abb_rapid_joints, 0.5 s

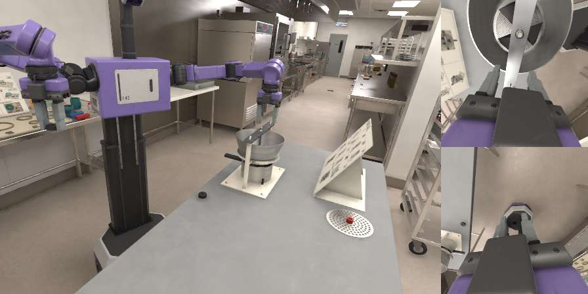R joints 157 64 34 101 77 114 -157, 465 -390 329, 0 0 -100, -61 -80 0, 31. L joints 104 59 83 79 56 118 92, 564 393 257, 0 0 -100, -93 -37 0, 60. Torso joints 791. Base. Camera 1251 -482 567, -69 61 -38, 65 76 6
T_ROB_R: MoveAbsJ [156.6,64.3,33.9,100.5,76.9,114.0,-156.5], vmax, fine, tool0;
T_ROB_R: g_MoveTo 30.5;
T_ROB_L: MoveAbsJ [104.1,58.8,82.9,79.0,56.2,118.3,91.7], vmax, fine, tool0;
T_ROB_L: g_MoveTo 60.4;
Set_torso [791.0];
Set_base [0.0,0.0,0.0];

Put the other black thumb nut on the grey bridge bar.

T_ROB_R: MoveAbsJ [156.7,64.3,33.9,100.5,76.9,114.1,-156.6], vmax, fine, tool0;
T_ROB_R: g_MoveTo 20.4;
T_ROB_L: MoveAbsJ [103.8,44.5,86.5,81.7,57.7,120.4,107.9], vmax, fine, tool0;
Set_base [-0.1,0.0,0.0];
